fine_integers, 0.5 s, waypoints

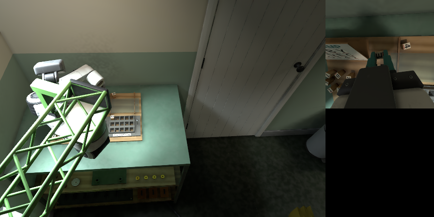R 825 285 102, 32 24 -92, 54 -84 -3, 23. Base. Camera -30 -364 1266, 59 14 -79, 31 -95 6
82519,28480,10161,-28314,-8120,-5702,2281,0,0,0

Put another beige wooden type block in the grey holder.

78034,19564,11249,-31292,4607,-4358,0,-11,18,4
